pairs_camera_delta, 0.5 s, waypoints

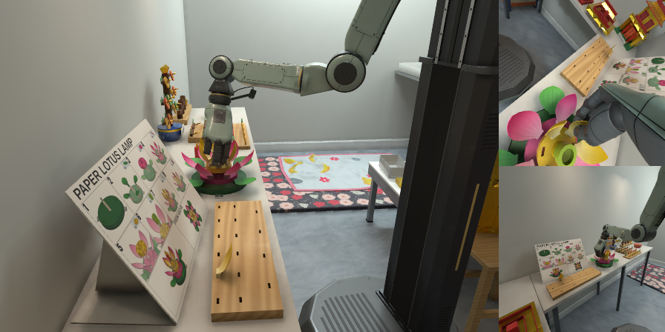R -94 -23 1125, -19 75 63, 5 65 -76, 0, tips 19 46 149, 31 64 150, 8 65 150, -14 52 67. Base. Camera 517, 0 -92 -38

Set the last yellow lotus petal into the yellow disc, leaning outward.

position x=+0 y=-8 z=-3 grip=+17 thumb thumb_x=+0 thumb_y=-8 thumb_z=+0 index index_x=+0 index_y=+10 index_z=+0 middle middle_x=+0 middle_y=+9 middle_z=+0 ring ring_x=+0 ring_y=-1 ring_z=+7 | base forward=+0 left=+0 turn_left=+0.0
